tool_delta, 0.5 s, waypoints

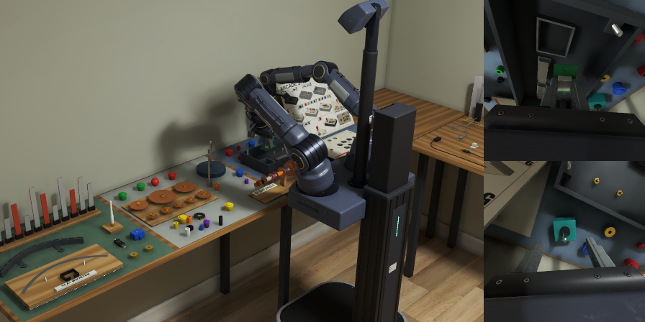R 131 1261 3019, 0 100 0, -32 0 -95, 72. L 123 1283 2813, 25 92 31, -79 0 62, 21. Base. Camera 1372, 0 44 90, 100 0 0

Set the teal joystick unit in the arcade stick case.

R500500500 L427509570507500516496
